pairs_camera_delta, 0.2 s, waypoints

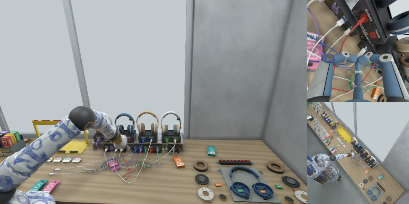R -201 309 1136, 14 49 86, 91 -41 9, 2, tips 0 -11 133, 8 4 130, -6 5 134. Base. Camera 784, -4 -94 -33

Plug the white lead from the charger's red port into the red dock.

position x=+5 y=+9 z=+35 rotation rx=+0.3 ry=+0.0 rz=-0.3 grip=-2 thumb thumb_x=+0 thumb_y=+5 thumb_z=-3 index index_x=-4 index_y=-1 index_z=-2 middle middle_x=+7 middle_y=-6 middle_z=-6 | base forward=+0 left=+0 turn_left=+0.0
